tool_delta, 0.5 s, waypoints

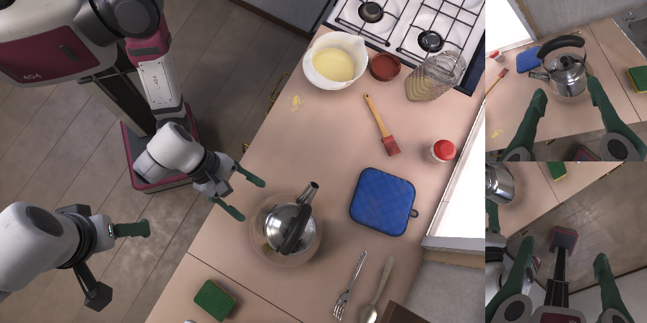R -221 527 -13, 0 100 0, -97 0 -26, 100. L 12 668 67, 66 63 -41, -52 0 -85, 70. Camera 1796, 0 98 22, 100 0 0

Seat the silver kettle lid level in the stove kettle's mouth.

R500499500 L500500501500500500500
